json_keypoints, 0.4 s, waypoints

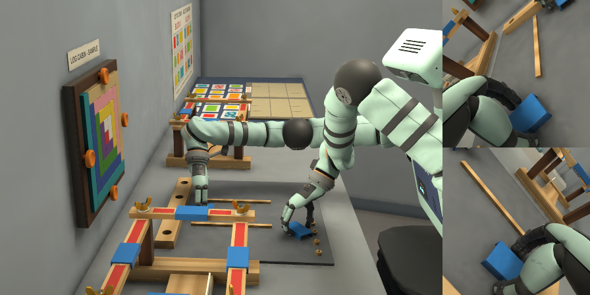R 672 -124 25, 0 0 -100, -9 100 0, 48, tips 13 9 105, 18 70 105, 3 70 105. L 424 -24 25, 0 -1 -100, -83 -56 1, 47, tips 12 -10 104, 18 -69 105, 3 -69 105. Base. Camera 522 1097 625, 8 -94 -33, -100 -8 0
{"right": {"points": [671.9, -123.8, 144.7, 675.3, -157.4, 24.7, 668.9, -90.0, 24.7], "thumb": [12.8, 9.3, 104.5], "index": [18.1, 69.8, 105.3], "middle": [3.0, 69.5, 104.9]}, "left": {"points": [423.7, -23.4, 145.1, 395.6, -43.0, 25.2, 451.4, -5.8, 24.9], "thumb": [12.4, -9.7, 104.1], "index": [18.1, -69.3, 104.9], "middle": [3.3, -69.3, 104.9]}, "base": [0.0, 0.0, 0.000]}

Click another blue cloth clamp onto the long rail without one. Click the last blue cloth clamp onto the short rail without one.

{"right": {"points": [671.7, -123.2, 144.7, 674.9, -150.1, 24.8, 670.0, -96.7, 24.6], "thumb": [12.8, 15.3, 104.5], "index": [18.1, 63.8, 105.3], "middle": [3.5, 65.4, 104.9]}, "left": {"points": [424.1, -23.1, 144.2, 401.6, -38.6, 24.2, 447.0, -9.0, 24.1], "thumb": [12.4, -14.8, 104.1], "index": [18.1, -59.7, 105.0], "middle": [3.3, -60.2, 104.9]}, "base": [-0.1, 0.1, 0.000]}
